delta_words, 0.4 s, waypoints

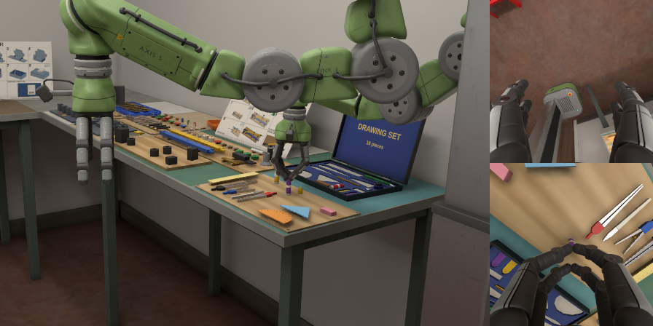R 130 443 1514, -2 100 0, -99 -2 16, 0, tips 18 -5 144, 18 9 145, -18 5 146, -18 -7 146. L -242 278 979, 0 100 0, -18 0 98, 126, tips 18 74 147, 18 -74 147, -18 -74 147, -18 74 147. Base. Camera 495, 1 26 96, 100 -3 0

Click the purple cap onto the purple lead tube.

R right 5 down 23 near 3 tipright 1t500504499i500490498m500491496r500508496 L away 1 tipaway 0 B500500500
